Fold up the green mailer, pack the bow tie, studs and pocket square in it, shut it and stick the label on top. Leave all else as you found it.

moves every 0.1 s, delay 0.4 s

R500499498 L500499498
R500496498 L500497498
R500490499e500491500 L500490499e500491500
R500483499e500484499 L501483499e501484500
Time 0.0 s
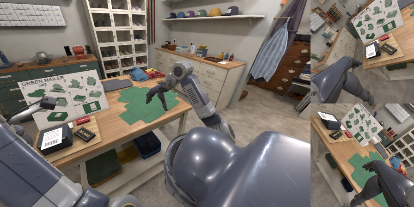C535 R501592376500600500419500559096t515488623i521606624m504606625r487607622l472604602e566595329 L409581299500600500581500441096t515512623i521394624m504394625r487393622l472396602e479583261 E446534

R501482498e500483499 L501482498e501483499
R501487498e500488499 L500488498e500488500
R500494499
L500499499
hold
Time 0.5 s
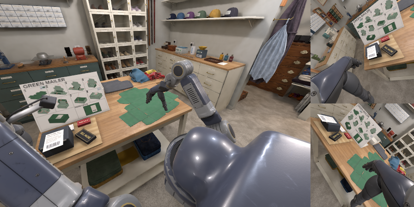C535 R501591376500600500419500559096t515488623i521606624m504606625r487607622l472604602e566595329 L409581299500600500581500441096t515512623i521394624m504394625r487393622l472396602e479584261 E446534

hold
hold
hold
Li499500500m500508500r500502501
Li497500500m500530494r500525500l501510505
Li495500500m501553474r501555484l504540505
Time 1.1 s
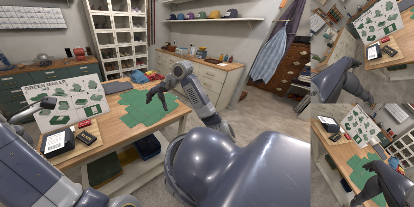C535 R501592376500600500419500559096t515488623i521606624m504606625r487607622l472604602e566595328 L409581299500600500581500441096t515512623i521394624m504394625r487393622l472396602e479583261 E446534

Li495500500m502553453r502561458l507563484
Lm502532456r502541445l506553458
Lm501511473r501515460l503526454
Ll501505473
Lr501500496
Ll501500498
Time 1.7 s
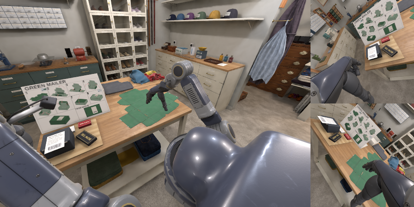C535 R501592376500600500419500559096t515488623i521606624m504606625r487607622l472604602e566595329 L409581299500600500581500441077t515512623i517395624m505446602r488446607l476435607e479583261 E446534

Rm500497500 Ll501500498
Ri498500500m500480498r500487501l500497502 Lr500499499
Ri496500500m501453483r500460494l502476507 Ll500500498
Ri495500500m502443459r502438468l506444494
Ri496500500m502459454r503447450l507438465
Rm501483466r502473452l505460454 Ll500499499
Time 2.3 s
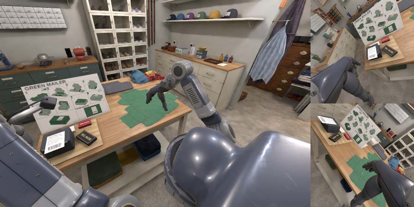C535 R501592376500600500419500559096t515488623i521606624m504606625r487607622l472604602e566595329 L409581299500600500581500441072t515512623i515395624m506457575r490460567l479462562e479583261 E446534

Rr501495473l502489463
Rm500499495l500500487
Rr500501497l501500497
Rl500500498
Rr500500499l500501497
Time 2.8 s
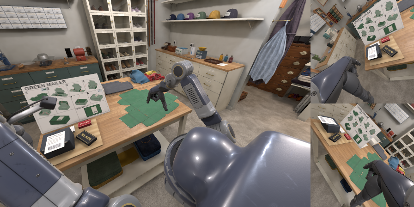C535 R501592376500600500419500559072t515488623i516605624m506544579r490540577l479538576e566595329 L409581299500600500581500441072t515512623i515395624m506457575r490460566l479462560e479583261 E446534

L499497499501500500500
L496492501503500501500e493499502
L492485504506500503500e488501503
L488478506509501504500e483502504
L486471507511501506500e476500505
L484464508513502507500e472503504
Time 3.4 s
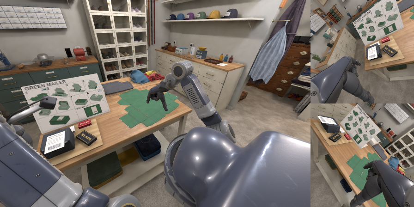C535 R501592376500600500419500559072t515488623i515605624m506543574r490540566l478539560e566595329 L409581299500600500581500441072t515512623i515395624m506457575r490460566l479461559e479583261 E446534

L484460509514503508500e466501504
L485457508514504510500e461502502
L487456508513505511500e458501500
L490457507511507512500e452502496
L494461507509508513500e449503492
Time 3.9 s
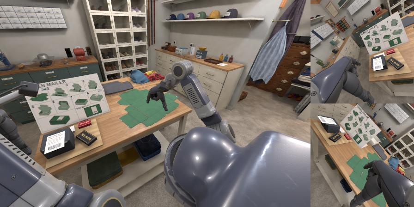C535 R501592376500600500419500559072t515488623i515605624m506543574r490540566l478539560e566594329 L403569304492599515580515441072t515512623i515395624m506457575r490460566l479461559e468583263 E446534

L498469507506509512500e449502488
L501479507503511511500e449501484
L502490507500511510500e451501480
L502502507496511508500e453502476
L502514505492510505500e454500472
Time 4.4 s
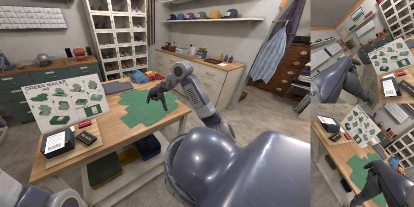C535 R501592376500600500419500559072t515488623i515605624m506543574r490540566l478539560e566595328 L395544310474588540565547440072t515512623i515395624m506457575r490460566l479461559e443584262 E446534

L499524502490509503500e457500469
L496533499488508500500e460499466
L494539496486507497500e465498466
L493542491486505496500e471499467
L492542488487504494500e475499468
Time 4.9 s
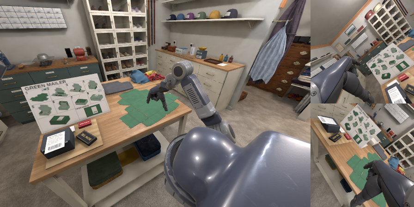C535 R501592376500600500419500559072t515488623i515605624m506543574r490540566l478539560e566595328 L395540315467584542545554428072t515512623i515395624m506457575r490460566l479461559e416584250 E446534

L492540486488503493500e480499471
L492536484489501493500e484499474
L494530485490500494500e488497479
L495523487492500495500e491497484
L497516490495500496500e494499488
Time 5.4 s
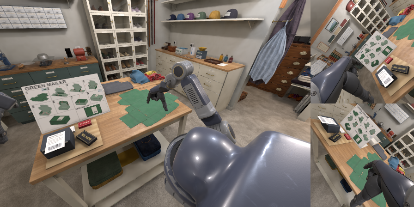C535 R502592376500600500419500559072t515488623i515605624m506543574r490540566l478539560e566595328 L392563312475594521536530412072t515512623i515395624m506457575r490460566l479461559e398583232 E446534

L498508494497500497500e497499494
L499502497
hold
hold
hold
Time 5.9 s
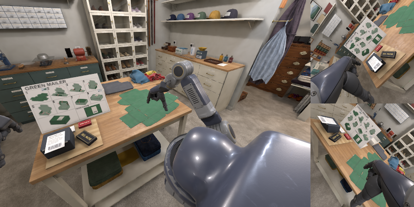C535 R502592376500600500419500559072t515488623i515605624m506543574r490540566l478539560e566595329 L389579305485599505538510408072t515512623i515395624m506457575r490460566l479461559e391583221 E446534

hold
L501499497
hold
hold
L500499498
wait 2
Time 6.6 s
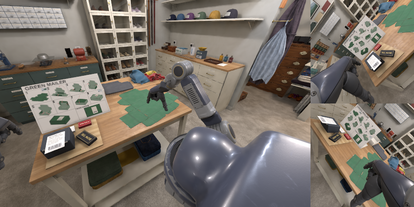C535 R502592376500600500419500559072t515488623i515605624m506543574r490540566l478539560e566595329 L389580304486599504538509408072t515512623i515395624m506457575r490460566l479461559e391582220 E446534

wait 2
L499501495
L497506488499501500500e496504488
L494512480498503500500e494507480
L492516472498505499500e493510472
L493520464498506498500e493512463
L495523458497506498500e495514457
L499524455497507497500e498515454
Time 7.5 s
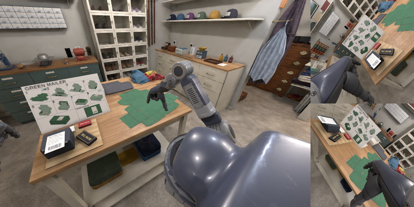C535 R502592376500600500419500559072t515488623i515605624m506543574r490540566l478539560e566595328 L388582300486599503536508407072t515512623i515395624m506457575r490460566l479461559e390583218 E446534

L504525454497508496500e502516453
L509524454498508496500e506515452
L513521456498508496500e509514454
L516517460499508495500e512513459
L518514466500507495500e513511465
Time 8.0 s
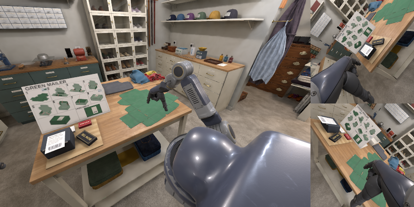C535 R502592376500600500419500559072t515488623i515605624m506543574r490540566l478539560e566595329 L386595279490599500525502403072t515512623i515395624m506457575r490460566l479461559e387591196 E446534

L516511473500505496500e512509472
L513507480500504497500e510507480
L509504488501503498500e507505488
L505502494
hold
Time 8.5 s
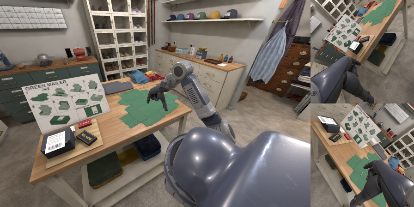C535 R502592376500600500419500559072t515488623i515605624m506543574r490540566l478539560e566595329 L393604260497600499512500401072t515512623i515395624m506457575r490460566l479461559e393599172 E446534

hold
hold
R486503484500494500500t500506502i500489502
R471507469500488500500t500512501i500483499
R466508464501486500500i500484497
R467507464500486500500t500511499i500494498e489506505
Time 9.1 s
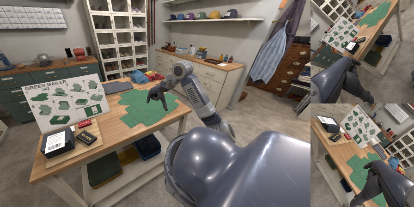C535 R502591376500600500419500559072t515488623i515605624m506543574r490540566l478539560e566595329 L397607254500600500508500400072t515512623i515395624m506457575r490460566l479461559e396601166 E446534

R467507464500486500500t500508496i500498497e488504506
R467508464500486500500t500510500i500490498m500500499r500500499l501500499e484505508
R467508465500486500500t500499500i500499498m500501500r501500500l501500500e483506509
R467508465500486501500t500501499i500501500r501500500e481504509
R467508465499486501500t500508500i500495500m500500499r500500499l500500499e479503510
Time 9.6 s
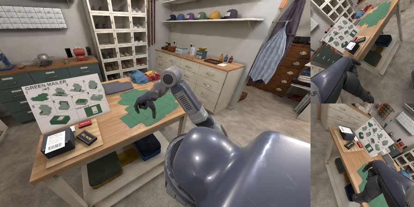C535 R486596360500600500408500539049t515502624i515588623m506543574r490540566l478539560e561598331 L397607254500600500508500400072t515512623i515395624m506457575r490460566l479461559e397601166 E446534

R467507465499486500500t500500499i500502500m500499500r499500500l499500500e476501512
R467508465500486500500t497499498l499500500e473500512
R467508465500486501500m500500501l500500501e472501510
R468507465500486501500e470501509
R468507465500486500500t500499499l501500500e467497510
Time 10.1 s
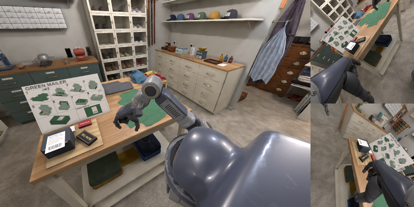C535 R467600341500600500401500513038t515510623i515582621m506544574r491540565l479539559e551600336 L397607254500600500508500400072t515512623i515395624m506457575r490460566l479461559e397601166 E446534

R467508465500486500500
R469507468500487501500
R482504480500492501500t502500500
hold
hold
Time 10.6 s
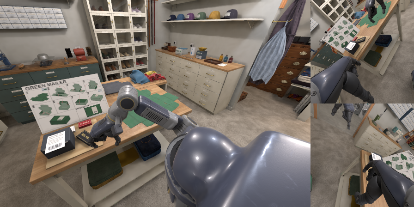C535 R448605321501600500401500485044t513506620i515587621m506544575r490540566l479539560e535600342 L397607254500600500508500400072t515512623i515395624m506457575r490460566l479461559e397601166 E446534

hold
hold
R500500500
hold
B502495497
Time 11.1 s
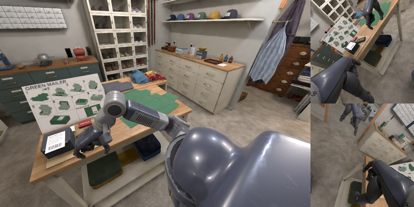C535 R441607315500600500403500475044t515507620i515587621m506544575r490540566l479539560e525600344 L397607254500600500508500400072t515512623i515395624m506457575r490460566l479461559e397601166 E446534

B504487493
B507478488
B510469484
L502499503 B513461479
B514455476
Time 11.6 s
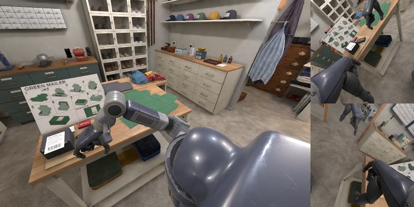C535 R441607315500600500403500476044t515507620i515587621m506544575r490540566l479539560e525600344 L397607254500600501508501400072t515512623i515395624m506457575r490460566l479461559e397601166 E446534

B516450473
B517445470
B518441467
B519438466
B520436466
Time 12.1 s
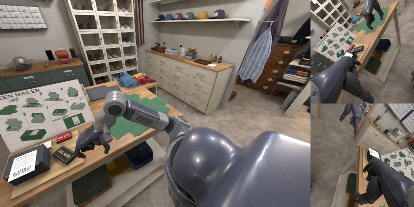C535 R441607315500600500403500476044t515507620i515587621m506544575r490540566l479539560e524600341 L397607254500600500508500400072t515512623i515395624m506457575r490460566l479461559e397601162 E446534

B520435465
B519436465
B519439467
B518442469
B517446470
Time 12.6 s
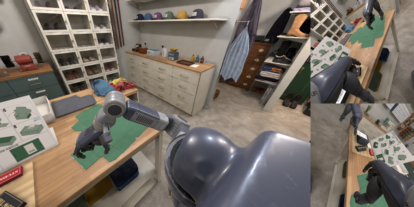C535 R441607315500600500403500476044t515507620i515587621m506544575r490540566l479539560e523600340 L397607254500600500508500400072t515512623i515395624m506457575r490460566l479461559e397601160 E446534

B515451473
B513458477
B511465481
B509472485
B507480489
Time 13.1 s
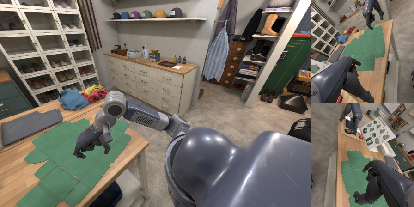C535 R441607315500600500403500476044t515507620i515587621m506544575r490540566l479539560e523600341 L397607254500600500508500400072t515512623i515395624m506457575r490460566l479461559e396601161 E446534

B504489494
hold
hold
hold
hold
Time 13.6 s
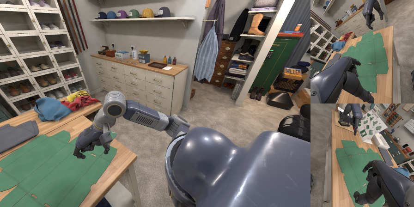C535 R441607314499600500403499476044t515507620i515587621m506544575r490540566l479539560e525600342 L397606253500600500508500400072t515512623i515395624m506457575r490460566l479461559e396601164 E446534

hold
hold
hold
hold
hold
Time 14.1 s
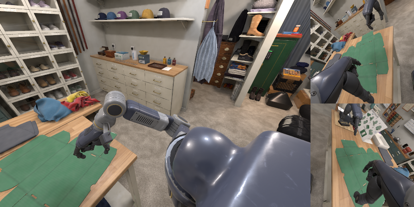C535 R441607315500600500403500476044t515507620i515587621m506544575r490540566l479539560e526600344 L397607254500600500508500400072t515512623i515395624m506457575r490460566l479461559e397601166 E446534

E506502
E527510
E559521
E592534
E618543
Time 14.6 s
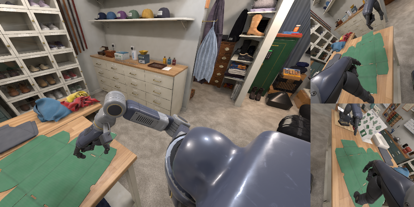C535 R441607315500600500403500476044t515507620i515587621m506544575r490540566l479539560e526600344 L397607254500600500507500400072t515512623i515395624m506457575r490460566l479461559e397601166 E446534

E631548
E630547
E615542
E586531
E551519
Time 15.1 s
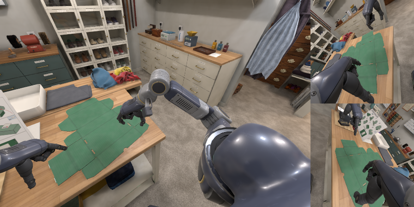C544 R482603332500600500401500517044t515507620i515587621m506544575r490540566l479539560e571596324 L417603294500600500466500406072t515512623i515395624m506457575r490460566l479461559e381598214 E470543

hold
hold
hold
hold
hold
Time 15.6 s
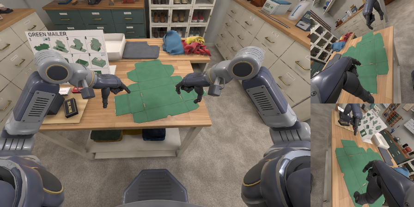C555 R535599329500600500422500563044t515507620i515587621m506544575r490540566l479539560e609592279 L460599328500600500425500434072t515512623i515395624m506457575r490460566l479461559e389594275 E499554

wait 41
R493508519500494500500 L517513498501494499500t500498501i500506502
R486517539500487500500 L534526496502488499500t500490501i500516500
R484521546500485500500 L539530496503486499500t500488501i500516498
R485520546500486500500 L538529496503485498500t500486501i500512495
R484519544501486500500e478492528 L538529494503485498500i500511485
R484519544501485500500 L538529494503486498500i501510485
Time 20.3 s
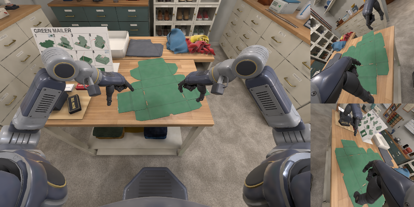C555 R536600332500600500421500562044t515506620i515587621m506544575r490540566l479539560e608592279 L465601328501600501426501433071t515512623i515395624m506457575r490460566l479461559e391595278 E500554

R484520544501485500500 L538529495503486498500t500500497i500504492
R484523543501486500500 L538529495503486498500t500496494i500502496e532517511
R488531535501488500500 L538529495502488498500t500490486i500501498e533514510
R491539524501491501500 L535527495502492499500t501488487i500501500e531513507
R495541511501495501500 L522517496502496500500t501488497i501507497m500500498r500500499l500500499e519508503
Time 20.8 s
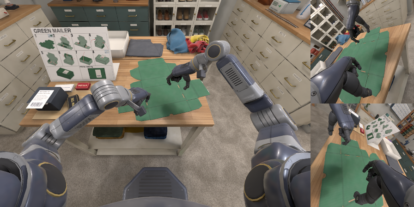C555 R527612357500600499407501537044t515506620i515587621m506544575r490540566l479539560e595589295 L486618326503600506447506415042t515496625i515420612m506457575r490460566l479461559e404606283 E500554

R499535502 Lt499505503i500500499m500500499r499500500l500500501e506502501
R500520500 L500499499t500501496
Lt499497496i500503499r500500499l501500500
Lt501485495i502512497m500500497r500500497l501500497
Lt500500497i500499501m500500501r501500500l501500500
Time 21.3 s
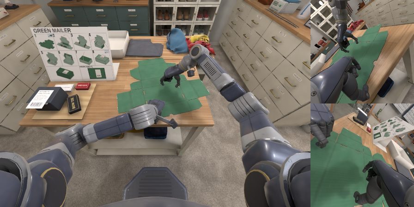C555 R521629373500600499402500519044t515506620i515587621m506544575r490540566l479539560e580589304 L504632324503600509463510408031t516485612i516422609m506457575r490460566l479461559e420613287 E500554

Lt500503496l500500501
Ri499501501 Lr500500502
Rt499501500 Lt500503498
L500500501
hold
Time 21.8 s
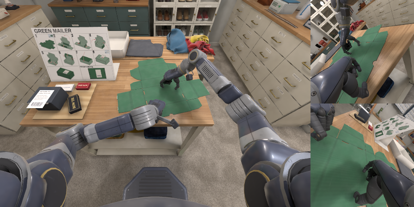C555 R521634375500600500402500518044t515506620i516587621m506544575r490540566l479539560e579591305 L505633324504599510464511407018t516477610i517431606m506457572r490460564l479461558e420614288 E500554

Ri499502500 L500500501
hold
hold
R500510499i499502500 L501511501
R500512499 L501520503
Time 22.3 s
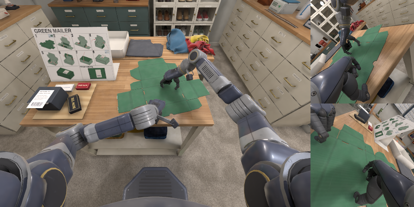C555 R521634375500600500402500518044t515506620i515586621m506544575r490540566l479539560e579591305 L505633325504599510464511407029t516484607i516423608m506457574r490460566l479461560e420613288 E500554

Ri499503500 L499515508
L498505512
Rt500501500 L497498510
L499493504
L501494495e501498503
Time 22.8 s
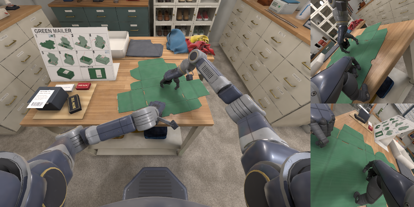C555 R521635375500600501402500518044t515506620i515587621m506544575r490540566l479539560e579591305 L505638326504599510464511407029t516484607i516423608m506457574r490460566l479461560e420615286 E500554

R500512499 L503500487e501501499
Rt499502500i499503501 L502507492e500503496
L499509502
L497506510
L496504515
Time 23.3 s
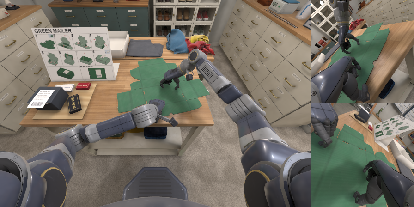C555 R521635375500600500402500518044t515506620i515587621m506544575r490540566l479539560e579591305 L505636327503599510464511407030t516484607i516423608m506457574r490460566l479461560e420614287 E500554

Rt500503500 L497500512t499500500
Rt499503499 L498495506
L498488505t498499500
L498483506
Rt498503500i500502501 L498480508t498498499
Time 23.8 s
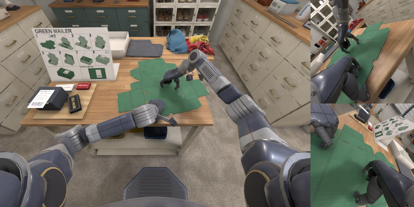C555 R521635375500600501402500518044t515507620i515587621m506544575r490540566l479539560e579591305 L505638329503599510464510407030t517484607i516423608m506457574r490460566l479461560e419614287 E500554

Ri501501501 L498476512e501487515
L496475519t499497498e500484516
L494476524e499484515
Rt497502500i502499501 L493480529t499496497e498485513
R499512498499499499500 L492487533t498496497e497487510
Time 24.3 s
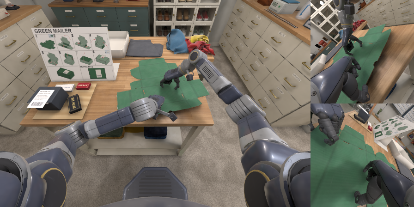C555 R521635375499600501402499519043t515508619i514589621m506544575r490540566l479539560e579591305 L504631331503599510464510407031t516486608i516423608m506457574r490460566l479461560e420612290 E500554

Rt498502500i503498501 L492499533e496493504
L493511530e496499499
Ri503497500 L494515523
Ri503497500 L495515516
Rt497501500i503496500 L495513514
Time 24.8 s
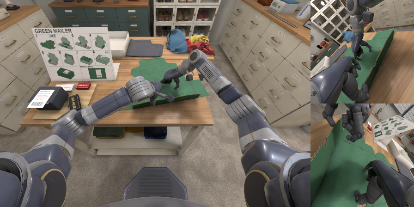C555 R521634376499600501402499519043t515509619i513589621m506544575r490540566l479539560e579591305 L501621343503599510464511407029t516484607i516423608m506457574r490460566l479461560e419604297 E500554

L495508512t499500500i500504500
Ri503496501 L494492497502497499500t500501501i500505500
L492476479503493499500i500505500
Ri502496501 L493471468505490499500i501505500
R500509496t498502498i501493494 L495476463507488498500t500497499i500502499e503503499
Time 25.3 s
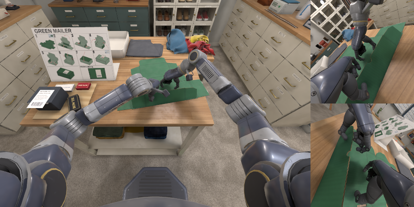C555 R521635375500600501402500519042t515509619i515589621m506544575r490540566l479539560e579591305 L498627354503599510464510407027t516481606i516423608m506457574r490460566l479461560e418604296 E500554

R502493496499501500500t500509490i501486487 L498487458507487498500t500494498i500503498m500500498r500500498l500500498e507506498
R505474495500503501500t501511488 L500496458506487499500t501492498i501505498m500500497r500500497l500500497e513509498
R507461493502509503500t502509490i500491493 L501498472504492499500
R509464489503514504500t502507495i501493498 Lt501497501i500500501m500500501r500500502l500500501
R513472484503516505500t501504498e527505480 Lt501495500i501505499m500500501r500500502l500500501
